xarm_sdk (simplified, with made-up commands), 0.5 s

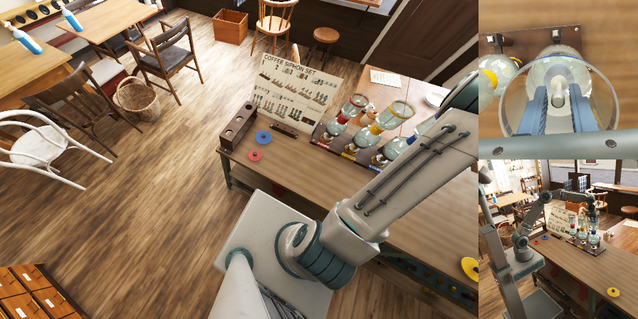R 652 -240 1076, 20 -1 -98, 0 -100 1, 23. Base. Camera -22 183 1520, 39 23 -89, 52 -86 0
arm.set_servo_cartesian([651.8, -239.6, 1076.3, 179.3, -11.4, 0.3])
arm.set_gripper_position(174)
base.move(0.0, 0.0, 0.0)

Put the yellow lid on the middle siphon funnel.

arm.set_servo_cartesian([651.4, -239.7, 1121.6, 179.4, -11.4, 0.3])
